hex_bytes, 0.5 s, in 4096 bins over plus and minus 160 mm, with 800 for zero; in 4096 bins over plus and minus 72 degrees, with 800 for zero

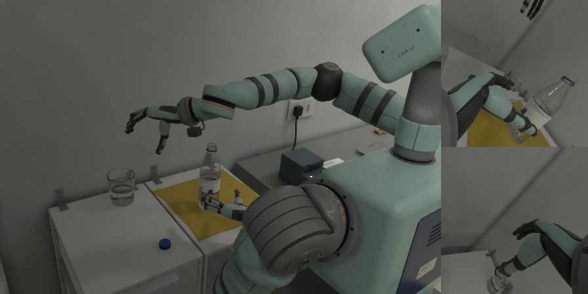R -148 398 785, -45 89 6, -85 -44 29, 71, tips 12 -2 105, 18 81 105, 3 80 106. L 43 608 887, -37 4 93, 93 2 36, 81, tips 12 11 103, 18 -89 104, 3 -90 105. Camera 708, 3 46 89, 100 -7 0

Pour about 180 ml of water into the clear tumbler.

8008008008008008002048008008008008008008008008007F88026FF800800800000800800800800800800800800800
